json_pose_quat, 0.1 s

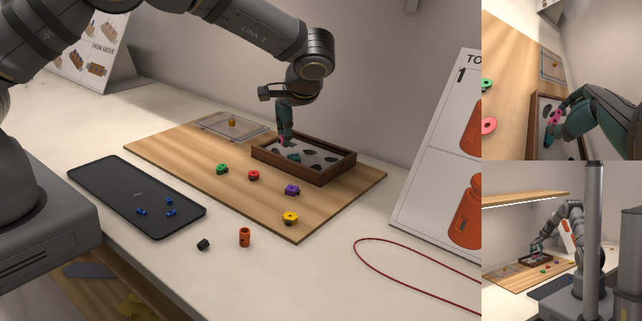R 551 -152 826, 0 0 -100, 62 79 0, 19, tips 13 18 104, 13 61 105, 5 38 53. Base. Camera -45 -607 1165, 64 61 -47, 70 -72 1
{"arm": {"position": [0.551, -0.152, 0.826], "rotation": [0.001, -0.327, -0.945, 0.000], "gripper": 0.019, "thumb": [0.013, 0.018, 0.104], "index": [0.013, 0.061, 0.105], "middle": [0.005, 0.038, 0.053]}, "base": [0.000, 0.000, 0.000]}

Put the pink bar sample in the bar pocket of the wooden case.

{"arm": {"position": [0.561, -0.130, 0.819], "rotation": [0.002, -0.301, -0.954, -0.002], "gripper": 0.004, "thumb": [0.014, 0.031, 0.101], "index": [0.015, 0.047, 0.102], "middle": [0.005, 0.037, 0.053]}}
